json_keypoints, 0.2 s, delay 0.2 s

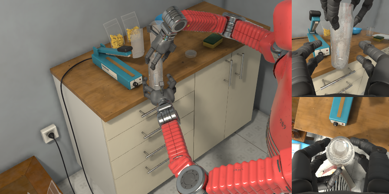R 532 -401 976, 37 -21 -90, -50 -87 0, 39, tips 19 -27 146, 18 28 146, -18 32 146, -18 -33 146. L 519 -346 911, 25 -97 0, -97 -25 0, 79, tips 18 47 147, 18 -48 147, -18 -48 147, -18 48 147. Camera 368 852 1794, 13 -77 -62, -99 -11 -7
{"right": {"points": [487.4, -376.5, 1084.4, 546.7, -375.8, 976.0, 517.3, -427.1, 975.7], "thumb": [18.6, -27.4, 146.0], "index": [18.4, 27.7, 145.9], "middle": [-18.4, 31.5, 146.1], "ring": [-18.4, -32.5, 146.3]}, "left": {"points": [488.5, -229.4, 910.7, 471.2, -358.0, 911.2, 566.5, -333.1, 910.8], "thumb": [18.4, 47.0, 147.0], "index": [18.4, -47.6, 147.0], "middle": [-18.4, -47.6, 147.0], "ring": [-18.4, 47.5, 147.0]}}

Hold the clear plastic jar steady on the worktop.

{"right": {"points": [487.2, -375.8, 1084.8, 542.7, -381.5, 976.3, 520.8, -419.9, 976.1], "thumb": [18.4, -15.1, 142.4], "index": [18.4, 9.2, 140.4], "middle": [-18.4, 12.3, 141.1], "ring": [-18.4, -12.8, 141.4]}, "left": {"points": [501.7, -275.2, 910.3, 488.4, -402.7, 910.5, 575.8, -379.8, 910.1], "thumb": [18.4, 44.0, 147.0], "index": [18.4, -41.6, 147.0], "middle": [-18.4, -41.6, 147.0], "ring": [-18.4, 41.6, 147.0]}}
